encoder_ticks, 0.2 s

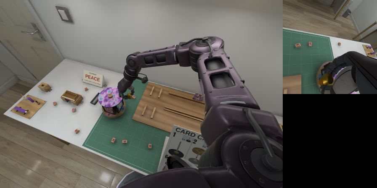R joints 84 41 -109 85 109 -52 -57, 492 -144 1007, -2 -23 -97, -1 97 -23, 22, tips 13 22 104, 20 56 105, 5 56 105, -8 36 47, -18 35 42. Torso joints 836. Base. Head -26 54. Camera 117 -35 1547, 53 -26 -81, -44 -90 0
3002,2514,803,3010,3293,1456,1402,22,13,22,104,20,56,105,5,56,105,-8,36,47,-18,35,42,836,0,0,2048,1754,2661

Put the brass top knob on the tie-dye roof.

2983,2390,848,2852,3329,1402,1335,7,14,36,101,19,49,104,5,49,102,-8,35,48,-18,35,42,836,0,0,2048,1756,2660
